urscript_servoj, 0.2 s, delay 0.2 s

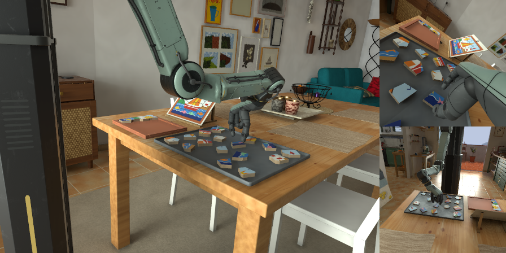R joints -9 20 75 37 -91 -83, 549 206 50, 0 1 -100, -7 100 1, 30, tips 20 22 149, 19 90 150, 8 52 90, -13 48 80. Torso joints 698. Base. Camera -23 -691 371, 36 89 -27, 93 -36 5
servoj([-0.1628, 0.3421, 1.3061, 0.6525, -1.5860, -1.4443])
rq_move(189)
set_thumb([0.020, 0.022, 0.149])
set_index([0.019, 0.090, 0.150])
set_middle([0.008, 0.052, 0.090])
set_ring([-0.013, 0.048, 0.080])
set_torso([0.698])
set_base([0.000, 0.000, 0.0000])

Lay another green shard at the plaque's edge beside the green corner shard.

servoj([-0.1679, 0.3400, 1.2841, 0.6385, -1.5627, -1.4567])
rq_move(190)
set_thumb([0.020, 0.023, 0.149])
set_index([0.019, 0.090, 0.151])
set_middle([0.008, 0.052, 0.089])
set_ring([-0.013, 0.048, 0.079])
set_base([0.000, 0.000, -0.0002])
